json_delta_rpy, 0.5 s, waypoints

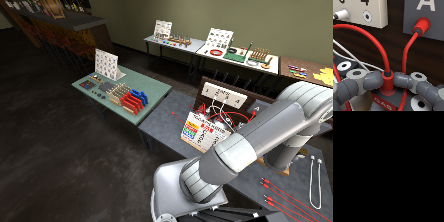R 327 -487 1003, 94 -20 -29, -24 -97 -9, 11, tips 0 -19 157, 30 94 176, 0 15 161, -30 94 176. Base. Camera 14 143 1668, 62 -12 -77, -19 -98 0

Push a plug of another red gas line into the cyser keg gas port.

{"arm": {"position": {"x": -0.8, "y": 0.0, "z": -13.7}, "rotation": {"roll": 0.4, "pitch": 0.1, "yaw": 0.0}, "grip": 0.00, "thumb": {"thumb_x": 0.0, "thumb_y": 14.6, "thumb_z": -7.9}, "index": {"index_x": 0.0, "index_y": -0.3, "index_z": 0.2}, "middle": {"middle_x": 0.0, "middle_y": -24.8, "middle_z": -15.9}, "ring": {"ring_x": 0.0, "ring_y": -0.5, "ring_z": -0.3}}}
